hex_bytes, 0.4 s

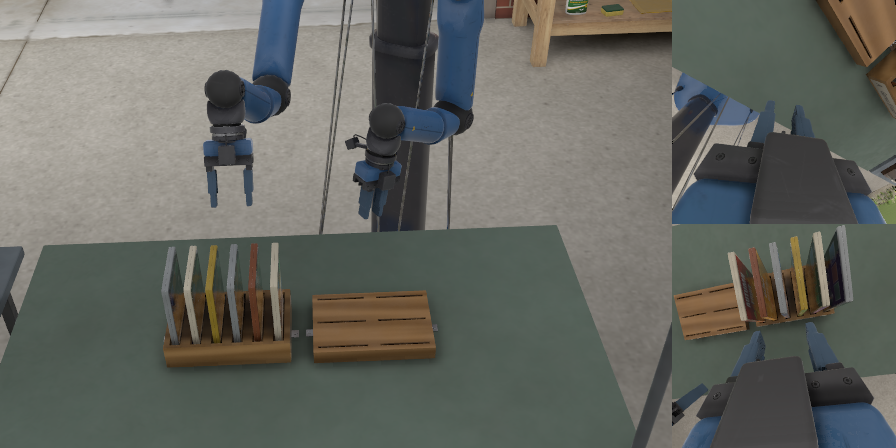R -234 1023 1357, 2 88 -47, -100 0 -4, 60. L 53 1167 1501, -15 98 -13, -83 -20 -52, 27. Base. Camera 1303, -1 63 78, 100 2 0

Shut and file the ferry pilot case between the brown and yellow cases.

done
